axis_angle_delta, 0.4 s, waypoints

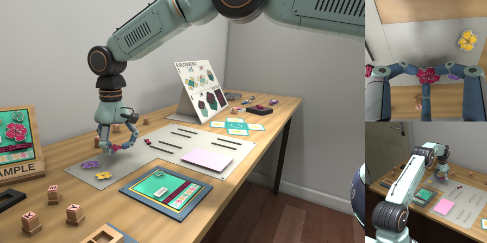R 662 42 26, 0 0 -100, 68 73 0, 38, tips 0 -26 132, 24 14 132, -24 14 132. Base. Camera 247 502 308, 38 -87 -31, -91 -41 2

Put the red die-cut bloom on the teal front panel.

position: -9.9 2.1 0.0; rotation: 0.00 -0.01 -1.00 27.1; gripper: 3.6; thumb: 0.0 0.1 0.0; index: -0.1 -0.1 0.0; middle: 0.1 -0.1 0.0
base: 0.0 0.0 0.0
